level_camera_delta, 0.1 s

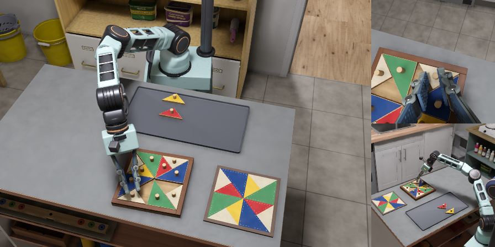R -173 1005 633, 15 87 -46, -95 1 -30, 20. Camera 1074, -1 75 66, 100 1 0

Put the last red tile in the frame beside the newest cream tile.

R510486528500511500511
